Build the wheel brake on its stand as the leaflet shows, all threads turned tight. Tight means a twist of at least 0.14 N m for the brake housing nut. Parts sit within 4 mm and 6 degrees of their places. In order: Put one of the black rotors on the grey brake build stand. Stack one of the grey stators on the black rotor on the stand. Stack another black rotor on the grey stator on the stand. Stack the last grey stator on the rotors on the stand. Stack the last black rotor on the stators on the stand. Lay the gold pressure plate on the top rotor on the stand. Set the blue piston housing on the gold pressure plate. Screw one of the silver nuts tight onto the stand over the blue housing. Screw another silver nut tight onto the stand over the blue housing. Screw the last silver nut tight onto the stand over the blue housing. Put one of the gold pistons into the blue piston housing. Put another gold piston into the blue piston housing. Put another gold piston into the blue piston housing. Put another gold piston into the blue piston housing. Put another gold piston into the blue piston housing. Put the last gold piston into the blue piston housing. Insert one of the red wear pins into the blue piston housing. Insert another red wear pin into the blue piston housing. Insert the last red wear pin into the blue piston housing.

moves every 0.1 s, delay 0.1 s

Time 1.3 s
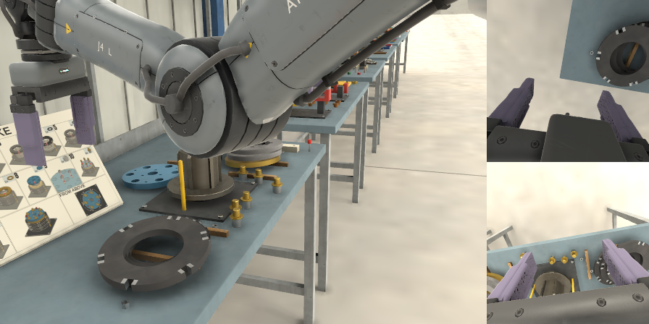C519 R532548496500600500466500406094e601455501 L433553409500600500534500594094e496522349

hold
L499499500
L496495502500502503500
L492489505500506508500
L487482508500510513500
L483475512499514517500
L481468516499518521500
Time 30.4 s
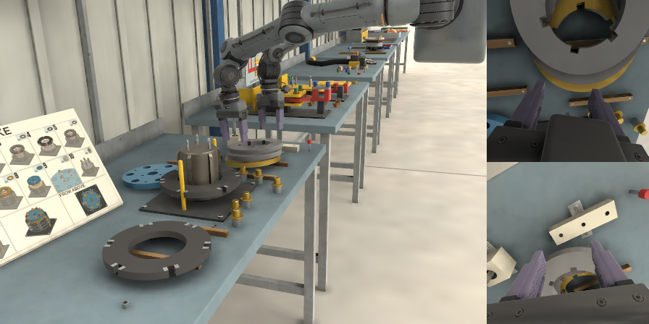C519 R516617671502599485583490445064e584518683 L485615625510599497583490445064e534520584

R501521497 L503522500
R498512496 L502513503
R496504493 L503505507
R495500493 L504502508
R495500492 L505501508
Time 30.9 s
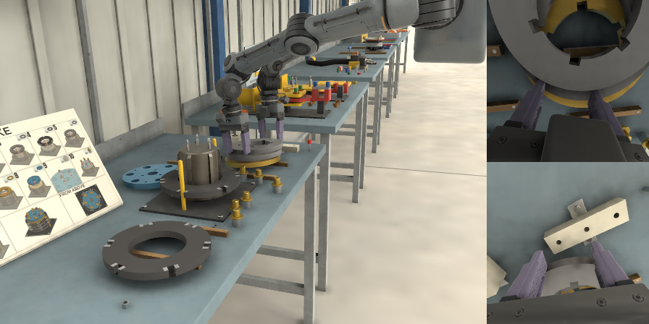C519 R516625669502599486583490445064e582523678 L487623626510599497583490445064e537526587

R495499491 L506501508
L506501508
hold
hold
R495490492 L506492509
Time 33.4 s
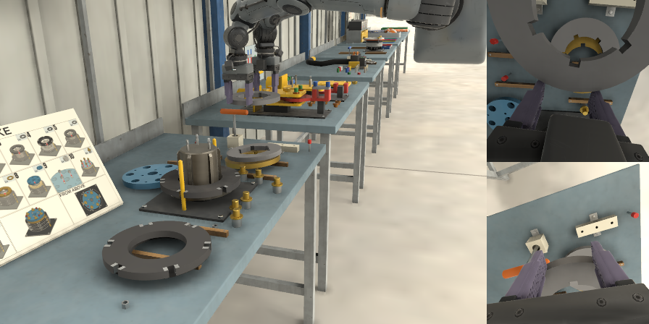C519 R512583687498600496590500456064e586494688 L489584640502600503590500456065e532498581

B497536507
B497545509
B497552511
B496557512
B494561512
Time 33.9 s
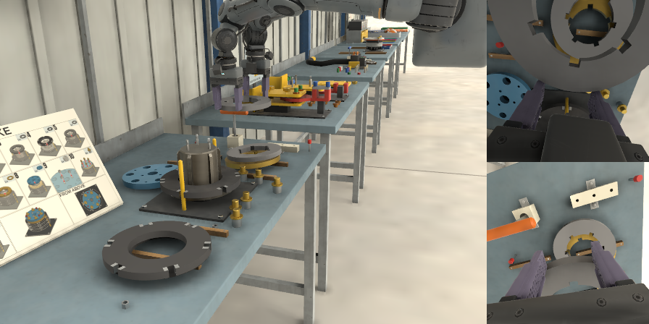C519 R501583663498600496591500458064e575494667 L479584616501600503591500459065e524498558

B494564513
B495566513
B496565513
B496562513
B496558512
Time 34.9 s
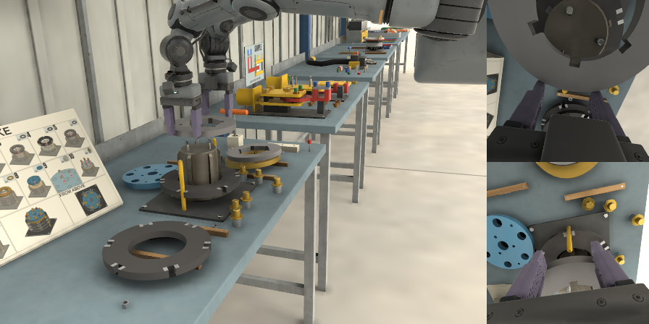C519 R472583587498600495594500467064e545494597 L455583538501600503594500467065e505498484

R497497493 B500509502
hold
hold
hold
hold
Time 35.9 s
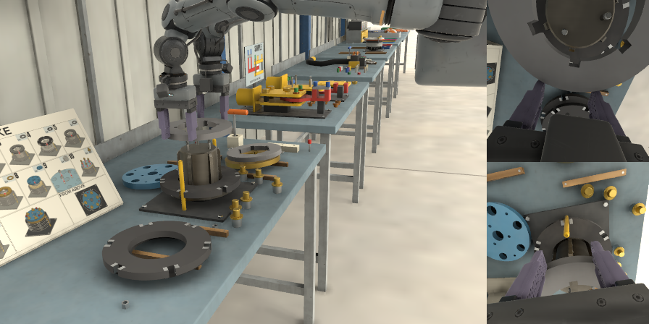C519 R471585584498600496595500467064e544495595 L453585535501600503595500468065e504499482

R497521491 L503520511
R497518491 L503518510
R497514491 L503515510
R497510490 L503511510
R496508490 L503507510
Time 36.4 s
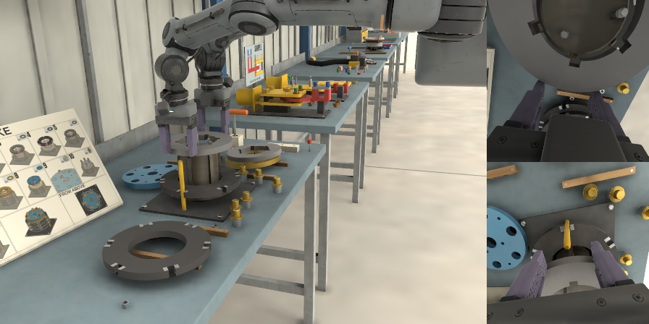C519 R471594584499600496594500467064e543501594 L453594535501600503594500467065e505504483

R496506491 L503506510
R497504491 L504505510
R497504491 L504505510
hold
hold
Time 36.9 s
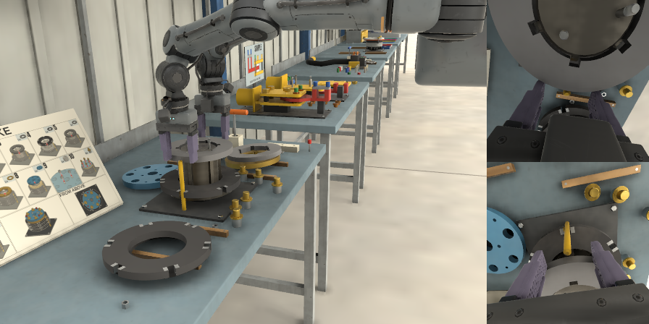C519 R471599584499600496594500467064e543504593 L454599535501600503595500467065e505507484

R496498491
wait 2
R497509491 L503510510
R497521491 L503522510
R498528491 L505528510
R498529491 L504528510
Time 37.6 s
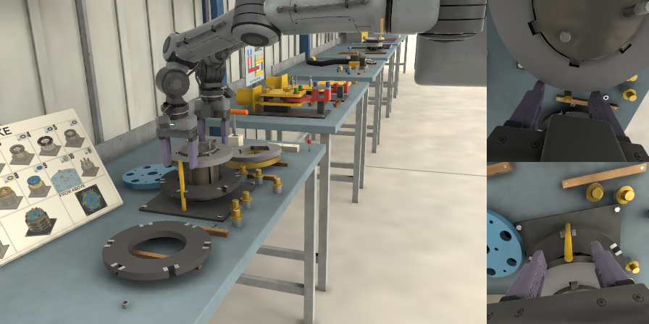C519 R471604584499600496594500467064e542508592 L453604535501600503595500467065e506511486

R497525491 L503525510
R497519491 L503520510
R496514491 L503514510
R496509491 L503510510
R497504491
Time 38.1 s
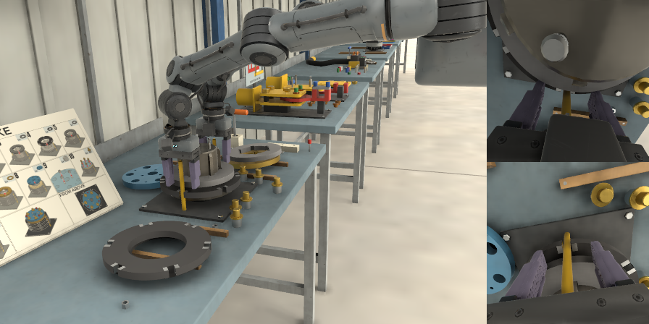C519 R471617584499600496594500467064e542518587 L454616535501600503594500467065e509521491

hold
L503500510
hold
hold
R500500498 L502499503
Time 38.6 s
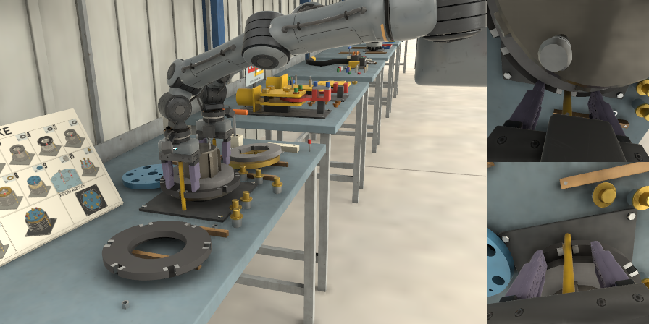C519 R471618584499600495594500467064e542518587 L453618535501600503594500467065e510522491

R502497504 L500497496
R501485505498501501500 L499487491
R500473504499502501500 L498477486501501500500
R502462499499503500500 L499469480501503500500
R505457493500504500500e505465517 L502465473501504500500e485468454
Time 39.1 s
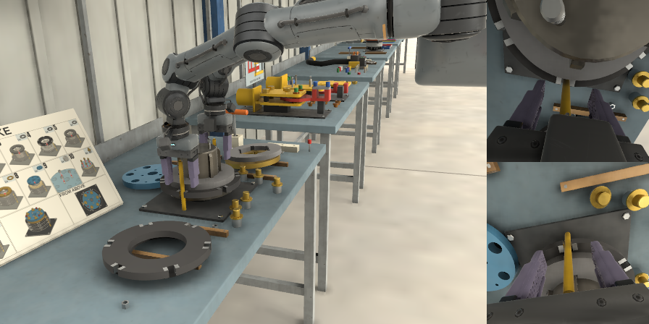C519 R471609586497600493594501465064e544510596 L453611531502600506594501465064e503513477

R511458483500504500500 L503463468500504499500e490466457
R517463475500504499500 L503464468500504499500e494471459
R521469471500504499500 L504465469500504499500
R522473468500504499500 L503465470500504499500
R519479473500503499500 L502471476500504499500
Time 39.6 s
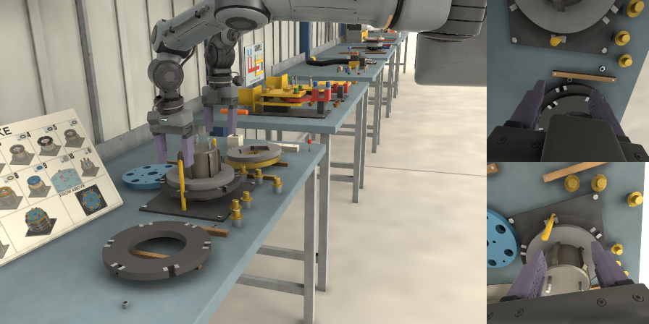C519 R478590575496600494591501459064e547496603 L454592515502600506591501459064e499500458

R513484481500502500500 L502480482500503500500
R507492491 L501490491
R502498497499501499500
R500500500 L500500501
R500500500500500500500
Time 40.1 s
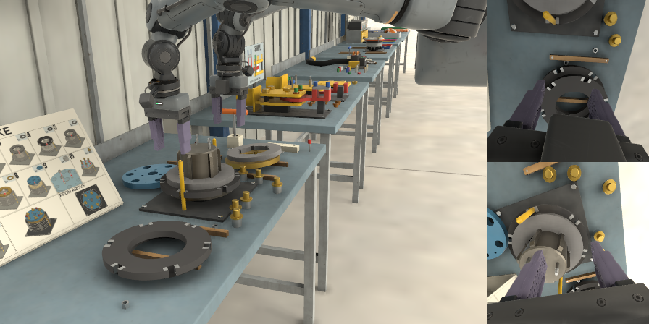C519 R484583566496600494589500455064e549492604 L454583507503600506589501455064e500494449

hold
hold
hold
B501507505
B502521513
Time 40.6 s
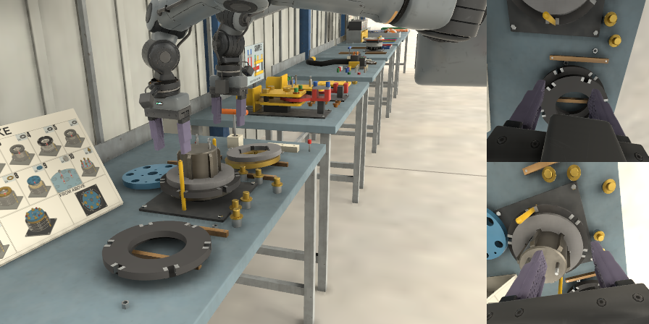C519 R484583566497600494589500455064e548492604 L454583507503600507589500455064e500494450

B504535522
B505546530
B505554534
B505557536
B505556536
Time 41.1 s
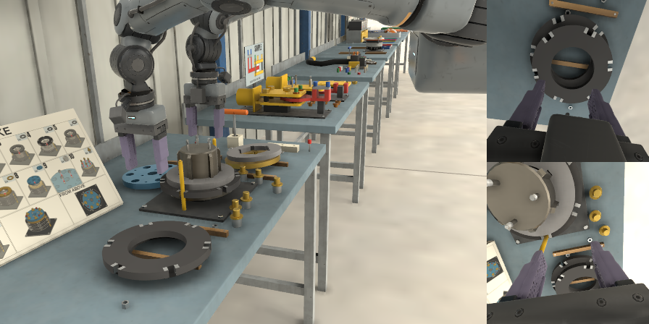C519 R467583525497600493594500466064e527492571 L445583464502600507594501466064e497494412

B504551533
B504542527
B503530519
B502516510
hold
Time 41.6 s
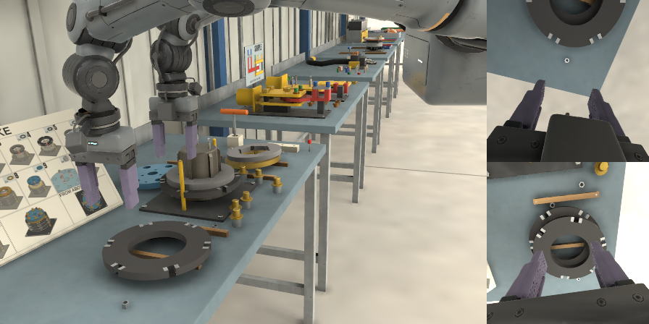C519 R458583493498600493597500475064e514492546 L441583429501600507597501475064e498494384

hold
hold
hold
hold
hold
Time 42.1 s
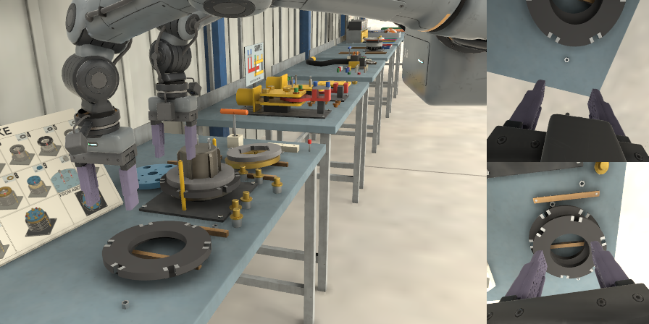C519 R458583493498600493597500475064e513492545 L441583430501600507597500475064e498494383

hold
R503511501500503500500 L497508503500502500500
R507523502500507500500 L494517506500505500500
R511536504500511500500 L492527510500508500500
R513544505500514500500 L488533513500511500500
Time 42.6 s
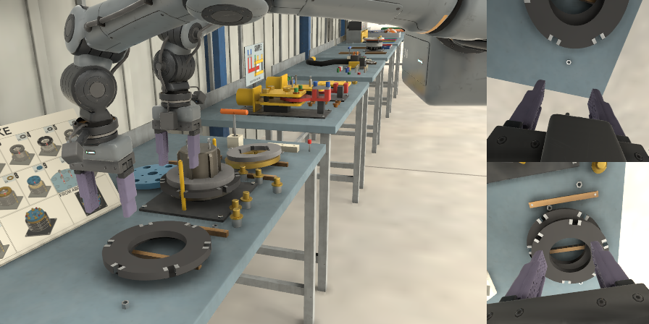C519 R460590494497600493595500467064e513496546 L439588432502600507595500470064e497496386

R514548505500515500500 L486538514500512500500
R513546505500515500500e501528506 L486539514500512500500
R511536504500512500500e500520503 L487538513500511500500
R508524502500508500500 L488534512500510500500
R503512501 L490525510500508501500
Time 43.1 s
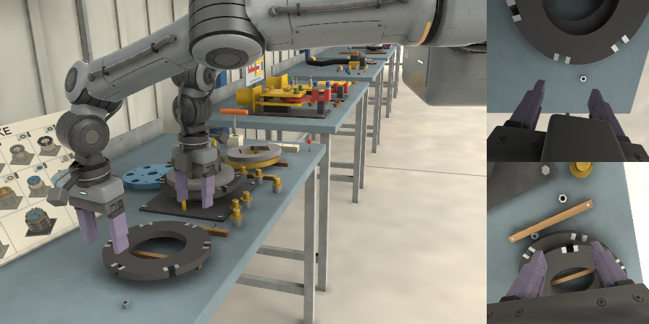C519 R467613496496600494583500445064e513510550 L432609440504600506586499449064e494510406

R501504501 L492517507500506501500
L495509503
hold
hold
hold
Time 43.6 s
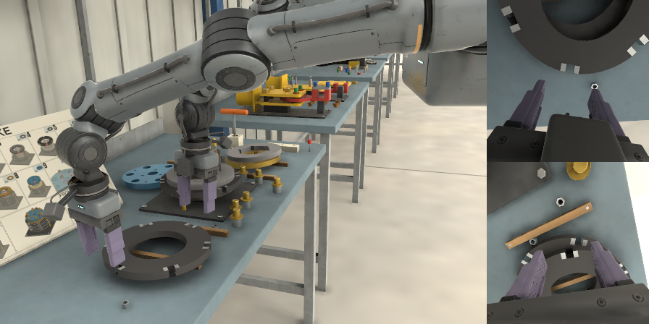C519 R467615496496600494582500443064e514512550 L430615442504600506582500443064e497520418

R499511500 L500510501
R499522500 L501521502
R501525499 L502525502
R499521498 L501521501
R496512496 L501512504
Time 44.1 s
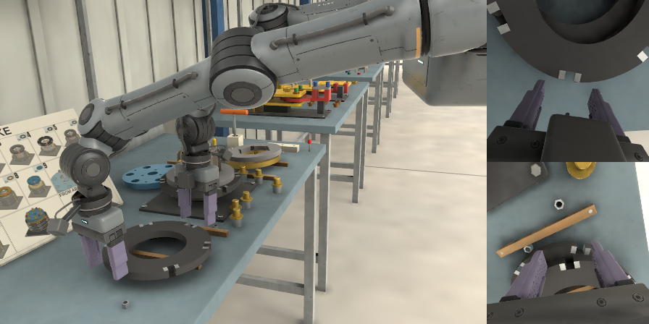C519 R467624496496600494582500443064e513517548 L431624443504600506582500443064e499526422

R495504493 L503503507
R494500492 L504500508
R494500491499500501500 L505500508
R495499490 L506501509
R495498490
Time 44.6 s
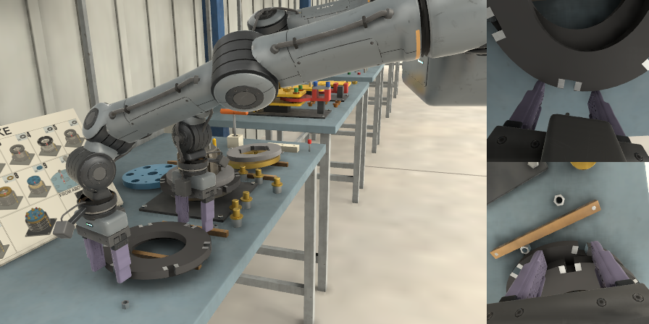C519 R466626495497600496582500443064e513520544 L431625444503600504583500444064e499528423

L506502510502501499500
hold
hold
R495491490 L506495509
R494483491 L506487510503500498500
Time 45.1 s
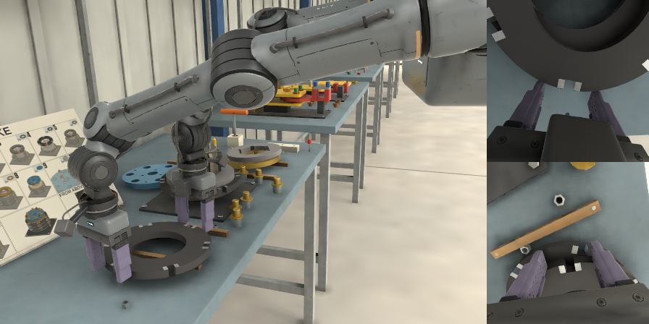C519 R466626495498600496582500443064e512520543 L432624444502600503583500444065e499526422

R490475493497498503500 L504480510503499498500
R486472496497496502500e499482504 L504477511503496498500
R482468500497492502500e499476503 L506472512503493498500
R478463503497489502500 L507466513503490498500
R475459505497487502500 L507461515504488498500
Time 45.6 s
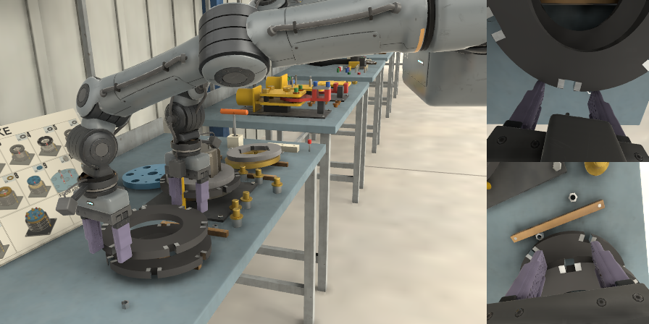C519 R461612499499600497589500454064e512509545 L433611445501600503589500454065e495515414

R473456506496486502500 L507459517504487498500
R471456507496486502500 L506458519503486499500
R471458507496486502500 L504459521503487499500
R473462505497487501500 L503463522504488499500e501479501
R476467503497489501500 L502468521504489499500e501477502
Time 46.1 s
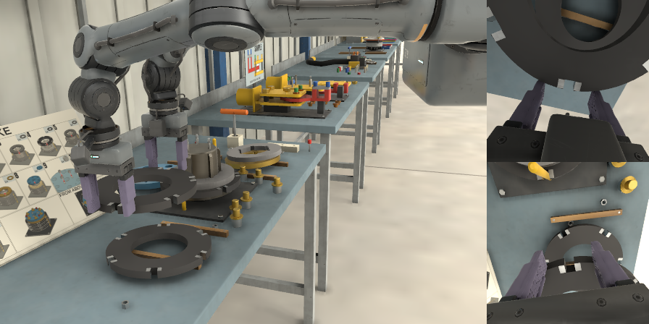C519 R448591509500600496598499478065e512497542 L434591449500600503598500479065e495503409

R481475499496491501500 L501475518504492499500e501483503
R487482496497494501500 L501482517504495499500e501489503
R493489493497497501500 L501489515
hold
hold
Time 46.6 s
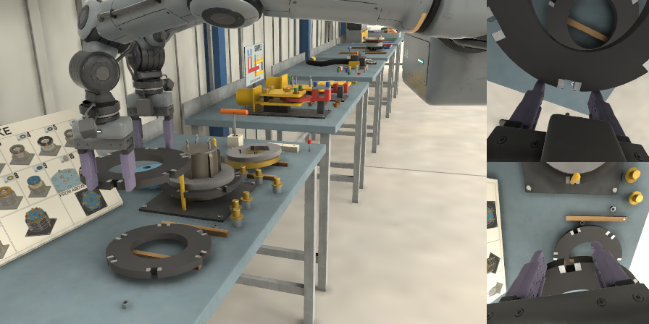C519 R442584512500600496599499487065e511494537 L435584452500600504599500488064e495497410

hold
B500499499
B499492495
B497479486
B495465476
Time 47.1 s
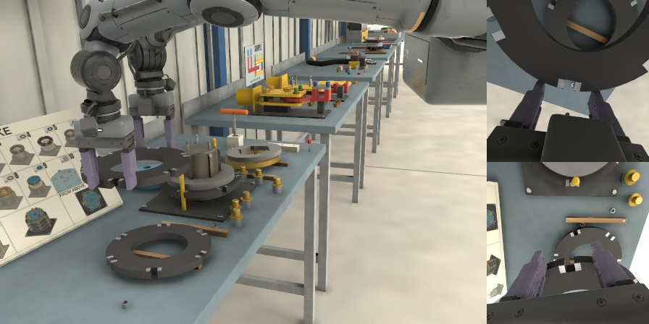C519 R444584518500600496599500485065e514494543 L435583457500600503599500486064e495497416

B493453468
B492446464
B491443462
R498497489 B492444463
B493450466
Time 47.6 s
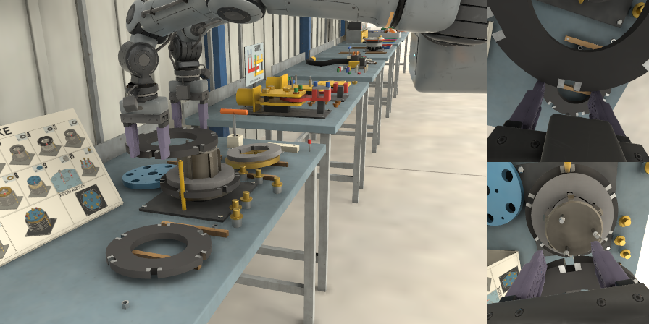C519 R463584568499600496596500472065e535494582 L446584509501600504596500472064e499497459

B494460473
B496473481
L502497506 B499488491
hold
hold
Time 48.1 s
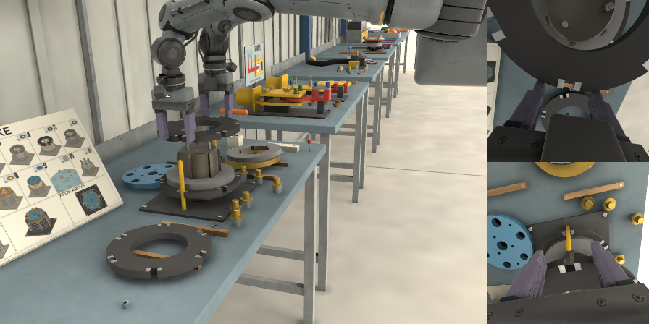C519 R473584589499600496594500466065e546494598 L452584531501600503594500467064e502497478

hold
hold
hold
hold
hold
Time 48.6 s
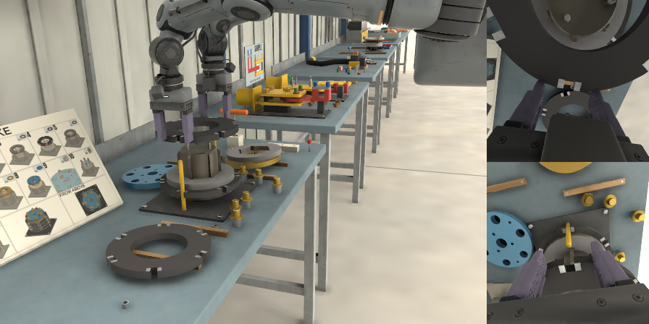C519 R472584588499600496594500466065e545494598 L452584530501600503594500467064e502497477

hold
R496509490496499502500 L503508511503500500500
R496521489 L503519510
R497524489 L504523510
R496520489496499502500 L503519510
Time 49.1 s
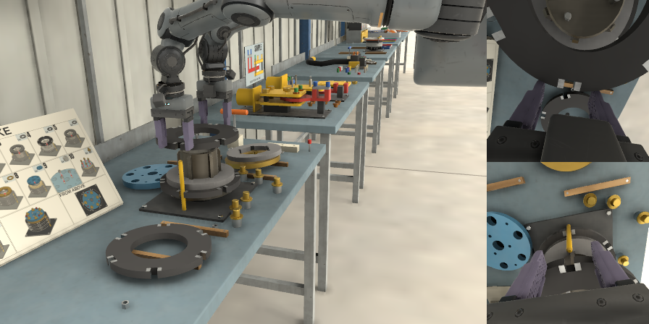C519 R472592588498600496594500466065e545499598 L452591530501600503594500467064e502502478

R496513490 L502513511
R497508490 L502508511
R496506490 L502506511
R496505489 L503505510
R497502490 L503502511
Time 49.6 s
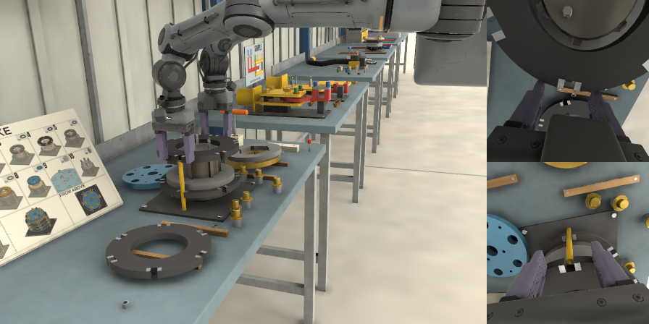C519 R472598588498600496594501466065e544504598 L452598530500600503594501467065e502506478

hold
R496497490
hold
L503497510
hold
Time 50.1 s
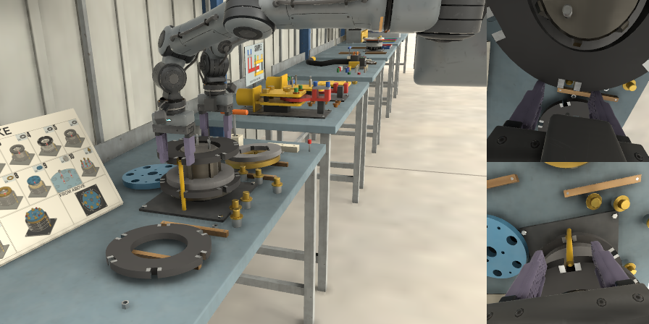C519 R472599588498600496594501466065e544504598 L452598531500600503594501467065e502506479

R497499490 L503499511
R496508489496500501500 L502507510
R496517489 L502516510
R497522489 L504522510502500499500
R497522489 L503522510
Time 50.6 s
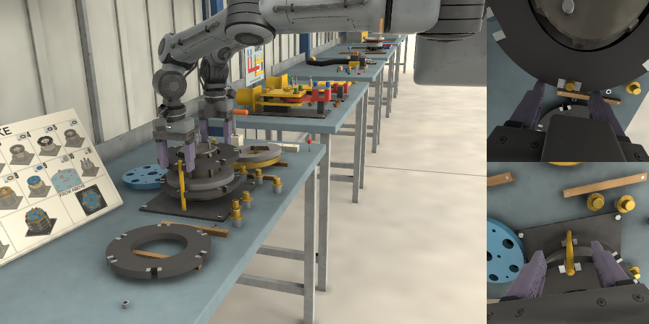C519 R472605588498600495594500466065e544507596 L452604530501600503594500467065e502509480

R496517489 L503518510
R496512489 L502512510
R496508489 L502508510
R496505489 L502506510
R496502489
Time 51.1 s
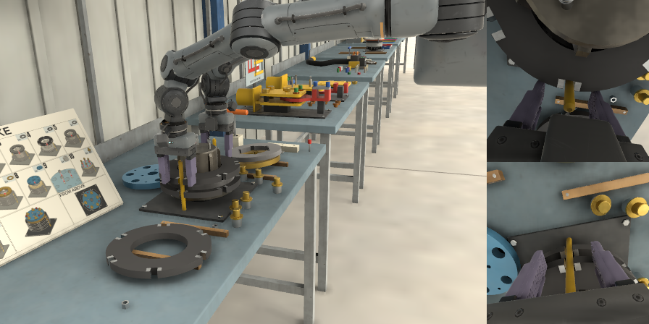C519 R472613588498600495594501466065e543514593 L452613530500600502594500467065e504516483

hold
hold
R500499496 L501497503
R502496503 L499495496
R502485504 L497486491502501499500
